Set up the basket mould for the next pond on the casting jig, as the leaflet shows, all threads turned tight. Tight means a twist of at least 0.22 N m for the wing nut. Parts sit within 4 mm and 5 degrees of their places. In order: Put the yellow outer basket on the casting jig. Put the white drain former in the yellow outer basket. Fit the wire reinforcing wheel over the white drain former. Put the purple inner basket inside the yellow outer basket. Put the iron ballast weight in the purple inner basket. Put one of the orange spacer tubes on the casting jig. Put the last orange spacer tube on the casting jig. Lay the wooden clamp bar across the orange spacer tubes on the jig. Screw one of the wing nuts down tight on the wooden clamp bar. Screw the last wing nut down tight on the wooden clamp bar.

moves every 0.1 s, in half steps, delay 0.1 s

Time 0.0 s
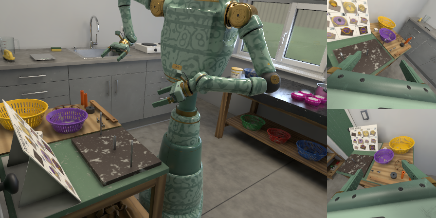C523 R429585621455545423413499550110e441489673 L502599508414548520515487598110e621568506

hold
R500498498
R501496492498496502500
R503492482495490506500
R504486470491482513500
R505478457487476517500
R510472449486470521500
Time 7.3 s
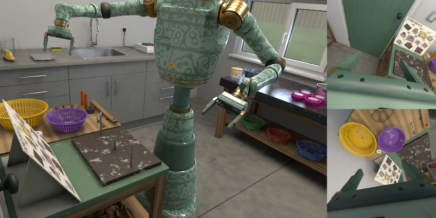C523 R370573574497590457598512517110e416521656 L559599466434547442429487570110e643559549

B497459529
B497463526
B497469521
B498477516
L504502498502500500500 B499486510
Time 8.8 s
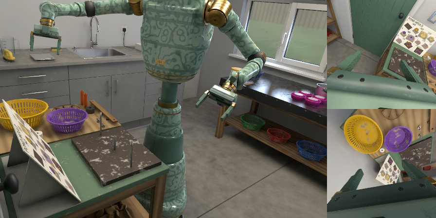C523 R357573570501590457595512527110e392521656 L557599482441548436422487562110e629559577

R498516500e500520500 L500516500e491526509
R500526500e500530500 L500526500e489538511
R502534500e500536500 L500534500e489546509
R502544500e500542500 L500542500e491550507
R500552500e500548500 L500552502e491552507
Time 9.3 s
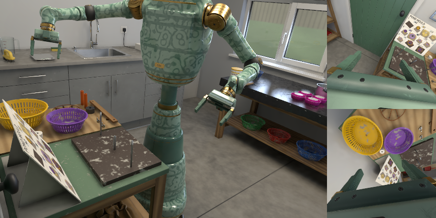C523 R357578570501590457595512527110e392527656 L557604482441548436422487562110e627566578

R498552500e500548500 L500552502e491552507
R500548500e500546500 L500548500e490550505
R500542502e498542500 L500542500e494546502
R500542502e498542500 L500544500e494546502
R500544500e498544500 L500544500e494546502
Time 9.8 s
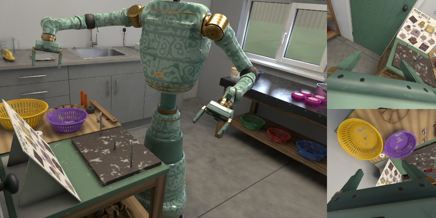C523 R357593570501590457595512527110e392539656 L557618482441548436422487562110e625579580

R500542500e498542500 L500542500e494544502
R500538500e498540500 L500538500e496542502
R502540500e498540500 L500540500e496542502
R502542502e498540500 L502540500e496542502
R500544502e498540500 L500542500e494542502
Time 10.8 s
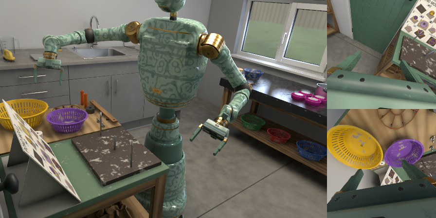C523 R357615570501590457595512527110e391561657 L557641482441548435422487562110e623602581

R500544500e496540500 L500544500e494542502
R500542500e496538500 L500542500e494542502
R500544502e496538500 L500542500e494542502
R500542502e496538500 L500544502e496540502
R502540500e496538500 L500542502e494540502
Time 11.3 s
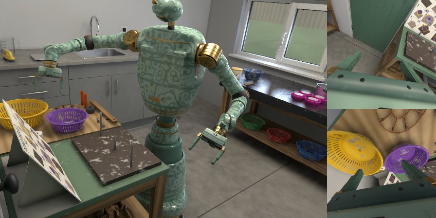C523 R357627570501590457595512527110e390571657 L557653482441548436422487562110e621613582

R502538500e496536500 L502538500e494540502
R500532500e496532500 L502532500e494538502
R500524502e496524502 L500524500e496534502
R500514502e498514502 L500514500e494522502
Le496510502
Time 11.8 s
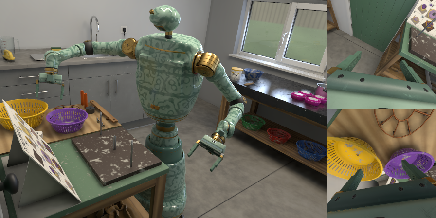C523 R357636570501590457595512527110e389579658 L557661482441548436422487562110e620623582

hold
hold
hold
R500500500502498504494
R498498500505494510481
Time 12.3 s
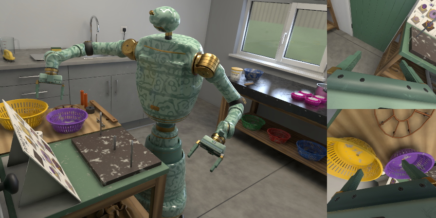C523 R357636570501590456595512527110e389580658 L557661482441548435422487562110e620624583

R498502500509490517500
R496508500512488521484
R496512502514486525500
R496512502516486527485
R496512500516486529500
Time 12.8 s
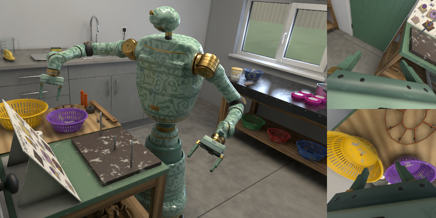C523 R356637570488593465588526539062e389581657 L557661482441548435422487562110e620624583

R494512500514486527490
R494510502514486525500
R496508500512488523500
R498506500509490517500
R498504500507494511500
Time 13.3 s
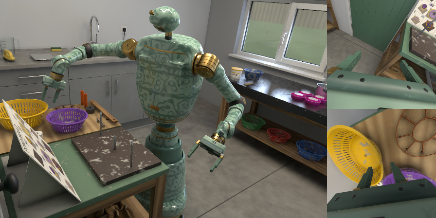C523 R355640570472592474577538552050e388583654 L557661482441548435422487562110e620624583

hold
hold
hold
R492514503500500502500
R482530501
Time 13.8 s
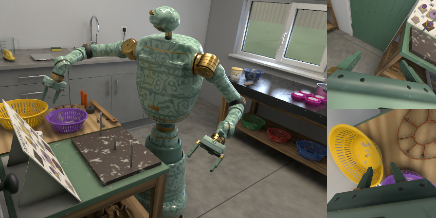C523 R355641570468592476573540555050e388584654 L557661482441548435422487562110e620624583

R480544498
R481546491
R487538489
R491528491500500500492
R494518496
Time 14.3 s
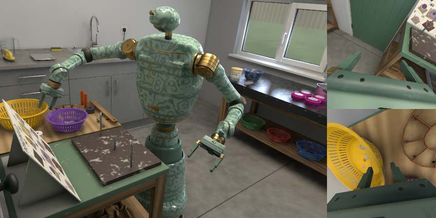C523 R350650569467591476573541555050e388589651 L557661482441548435422487562110e620624583

R496510498
R498504500500500500492
hold
R500500500500500500492
hold
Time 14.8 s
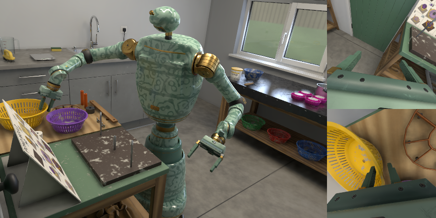C523 R349653568468591476573540555026e389591649 L557661482441548435422487562110e620624583

R500498500500500500492
hold
R502500500500500500492
R502500500
R500500500500500500496
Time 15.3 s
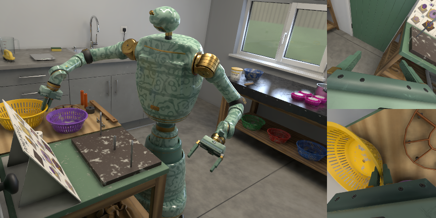C523 R349653568468591476573540555010e389591649 L557661482441548435422487562110e620624583

hold
R500496500
R502480502
R500458502500498502497
R500430500498490502500
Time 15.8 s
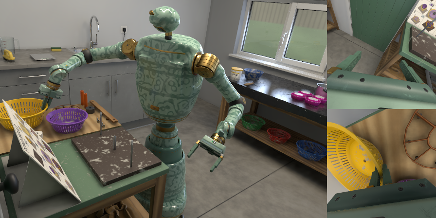C523 R349651568468591476573540555008e388591650 L557661482441548435422487562110e620624583

R504410498498484500500
R515398493498478500500
R531400487498474500500
R556420475498474502500
R582446467498474502500
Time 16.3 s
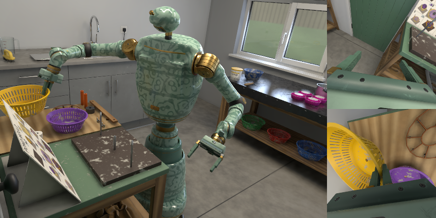C523 R354627566472591469562542567008e388582653 L557661482441548435422487562110e620624583

R597466460498476502500
R603474458498478500500
R605478457498478500500
R605476459498476500500
R605476459496476500500
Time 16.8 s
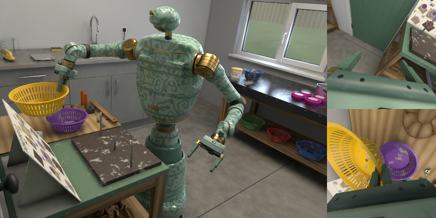C523 R380619556478590463545543578008e386583648 L557661482441548435422487562110e620624583

R603476458496476500500e492512446
R603476458498476500500
R603476460498476500500
R605476459498476500500
R605476459498478500500
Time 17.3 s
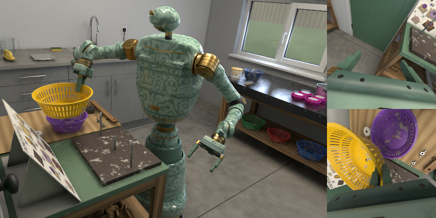C523 R407613546486590458527545585008e385587633 L557661482441548435422487562110e620624583

R603476460498478500500
R603478460496476500500
R605486459496474500500e515486413
R603498462498474500500e519486416
R593526464498474500500e521498434
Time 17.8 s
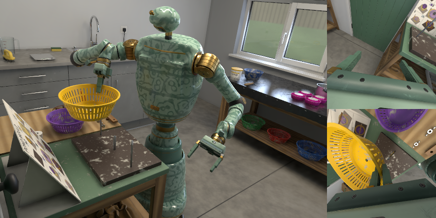C523 R435608535495589454508546588008e388586608 L557661482441548435422487562110e620624583

R582556469498474500500e522522452
R564572477496476500500e520532472
R551574482498480498500e515532485
R535560487498486498500e511528493
R521542492498490498500
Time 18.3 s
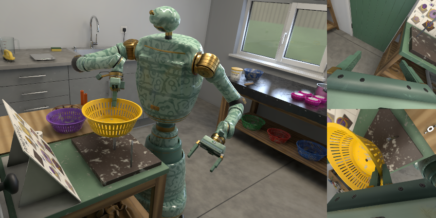C523 R453624529504588454490547588008e393590596 L557661482441548435422487562110e620624583

R510522497
hold
hold
hold
R496510496
R493520493
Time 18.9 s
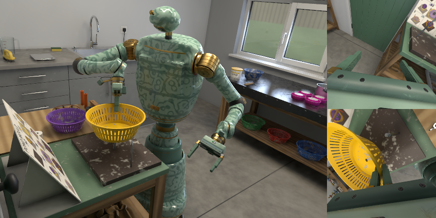C523 R455628528506588453487547587008e395593596 L557661482441548435422487562110e620624583

R494524495
R498524498
R500528502
R502536502498500498500
R500546500
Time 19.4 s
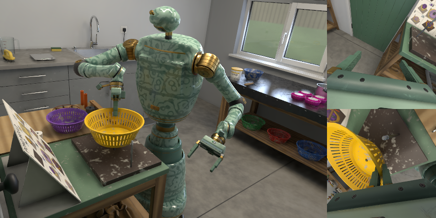C523 R454634527506588453487547587008e395597597 L557661482441548435422487562110e620624583

R500554500
R500552502
R500544502
R500530502e502506504
R500520500e498498500
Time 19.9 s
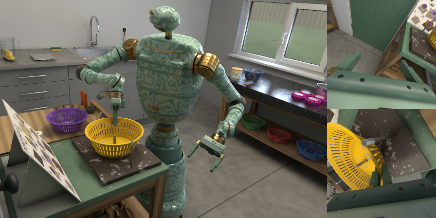C523 R454647527507588453488548587008e397605601 L557661482441548435422487562110e620624583

R500510500
hold
hold
hold
R500500500500500500522
hold
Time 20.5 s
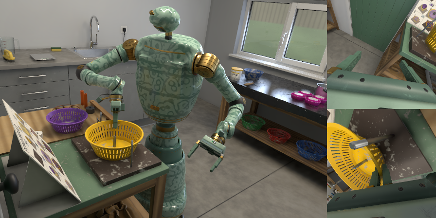C523 R454650527507588453488548587008e397605601 L557661482441548435422487562110e620624583

hold
hold
R500496502
R499482510
R497464518
R490442527502498502500
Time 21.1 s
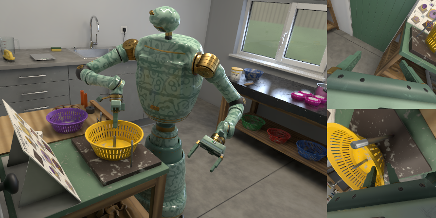C523 R454650527507588453488548587030e396604602 L557661482441548435422487562110e620624583

R480426528504494504507
R461416515507488507500
R444418502509484511512
R423438492511480513500
R409464487511478513505
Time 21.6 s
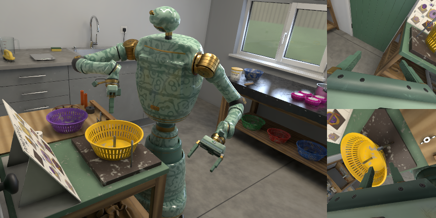C523 R446630532506590456479544587043e390591604 L557661482441548435422487562110e620624583

R399490486511478513500
R395510486511480513505
R395522486509480513500
R395524486509480513506
R395524488509480513500
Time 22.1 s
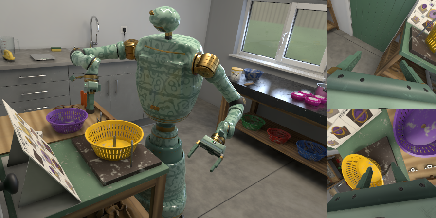C523 R420628528503594466457532585053e386583611 L557661482441548435422487562110e620624583

R395522488509480513505
R395522486509480513500
R394522484509482513505
R397524486509482513500
R397526486509480513503
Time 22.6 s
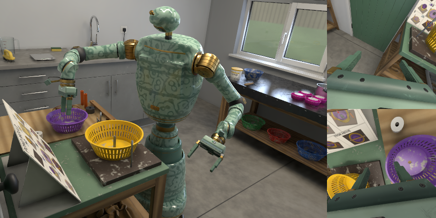C523 R392635524498597474440519578069e386581610 L557661482441548435422487562110e620624583

R403540486509480515500
R411554487509480515500
R427564492509480513500
R443566493509482511500
R461554495507488509500
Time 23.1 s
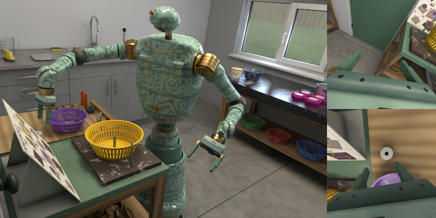C523 R368646521491598481425506566072e389583601 L557661482441548435422487562110e620624583

R478538496503492508500
R490518497
hold
hold
R502500500
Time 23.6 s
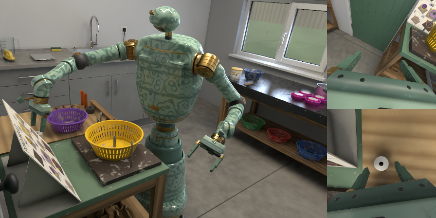C523 R362655520487598484421500561072e392587596 L557661482441548435422487562110e620624583

R500504500
R500516500
R500530498
R498536494
R496536494
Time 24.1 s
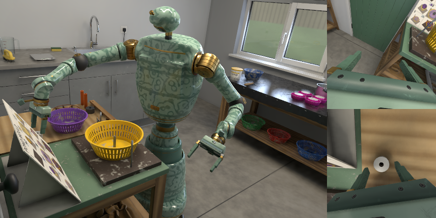C523 R362658520487598484421500561072e393589595 L557661482441548435422487562110e620624583

R498530496
R498522498
R500512498
hold
hold
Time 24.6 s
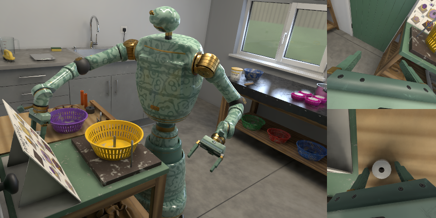C523 R361665519487598484421500561072e396592592 L557661482441548435422487562110e620624583

R500498500500500500462
hold
hold
hold
hold
